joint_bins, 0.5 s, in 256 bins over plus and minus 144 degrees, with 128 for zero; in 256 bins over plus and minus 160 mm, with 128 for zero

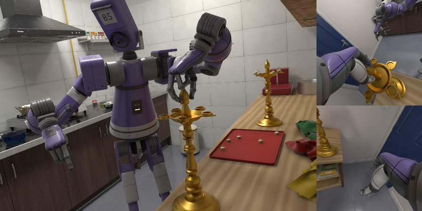R joints 5 46 25 126 61 -82 18, 381 -331 193, 0 26 -97, 100 0 0, 52, tips 15 1 125, 15 93 126, 6 43 74, -10 40 66. L joints 104 18 -57 58 100 -93 -49, 555 40 379, -1 1 -100, 2 100 1, 28, tips 14 -24 124, 24 -67 125, 6 -67 126, -10 -42 56. Torso joints 502. Base. Camera 1231 -257 505, -94 29 -19, 32 94 -12

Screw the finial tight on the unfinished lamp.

128 128 128 128 128 128 128 138 128 128 128 128 128 128 128 128 128 128 128 128 129 135 121 154 100 133 196 89 129 130 128 128 126 128 128 124 128 128 129 132 128 128 128 128
